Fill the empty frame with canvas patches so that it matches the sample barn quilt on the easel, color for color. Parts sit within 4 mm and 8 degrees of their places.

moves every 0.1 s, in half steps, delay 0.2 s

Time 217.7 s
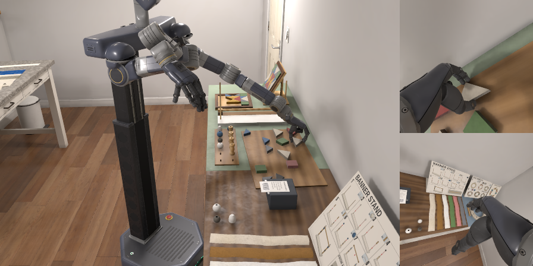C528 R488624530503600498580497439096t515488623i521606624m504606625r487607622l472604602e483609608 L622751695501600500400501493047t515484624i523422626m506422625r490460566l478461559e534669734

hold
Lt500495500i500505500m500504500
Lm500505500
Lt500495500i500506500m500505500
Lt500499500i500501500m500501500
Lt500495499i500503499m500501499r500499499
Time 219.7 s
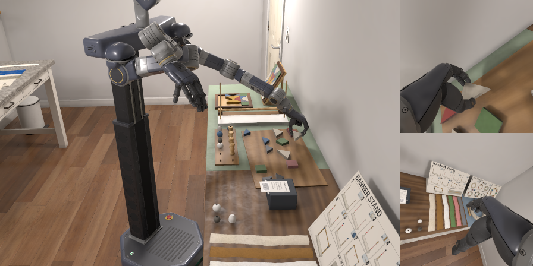C528 R488624530503600498580497439096t515488623i521606624m504606625r487607622l472604602e483609608 L618738694501600501401501511038t515480624i524427625m506427625r490459558l479460552e532664748

L410468488499554502500r500499499e469484565
L407472488499554502500e472482555
L407474488499552502500
L410474488499552502500
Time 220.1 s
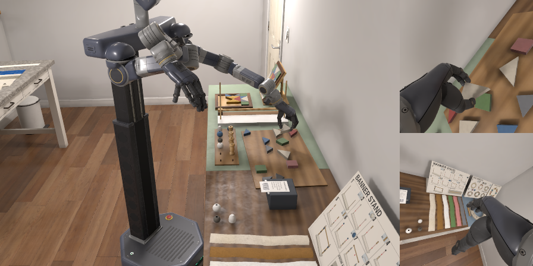C528 R488624530503600498580497439096t515488623i521606624m504606625r487607622l472604602e483609608 L600730692501600500413501549038t515480624i524427625m506427625r490458557l478459551e524661764

L410474488499552502500
L407474488499552502500
L410476488499552502500e485480526
L426480491502544501500
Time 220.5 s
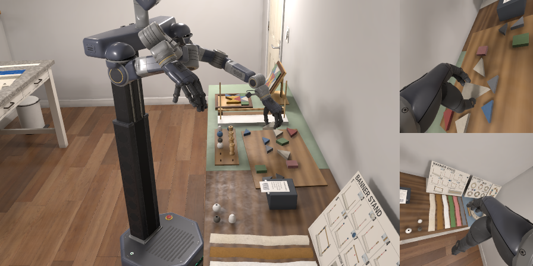C528 R488624530503600498580497439096t515488623i521606624m504606625r487607622l472604602e483609608 L580724690501600500439501579038t515480624i524427625m506427625r490458556l478459551e517658774

L446484492502532501500
L471490496499516502500
L489496499
hold
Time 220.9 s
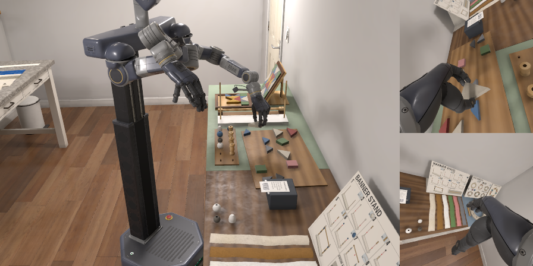C528 R488624530503600498580497439096t515488623i521606624m504606625r487607622l472604602e483609608 L566720688501600500464500593038t515480624i524427625m506427625r490458556l478459551e515656777

hold
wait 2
L498500499
hold
hold
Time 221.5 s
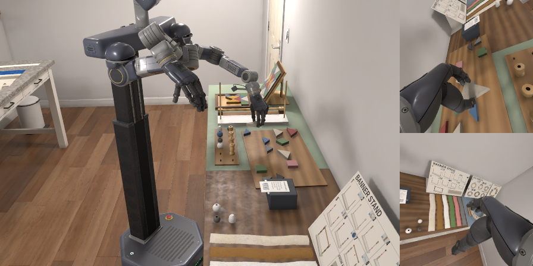C528 R488624530503600498580497439096t515488623i521606624m504606625r487607622l472604602e483609608 L565720688500600500464500593038t515480624i524427625m506427625r490458556l478459551e515656777

hold
B499501500
B497505500
B494510500
B490516500
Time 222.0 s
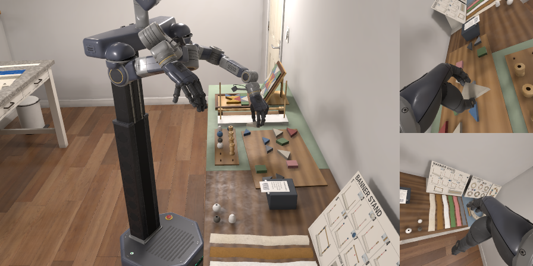C528 R488624531503600498580497439096t515488623i521606624m504606625r487607622l472604602e483609609 L565720689500600500464500593038t515480624i524427625m506427625r490458556l478459551e515656778

B487522500
B484527500
B480531501
B477535501
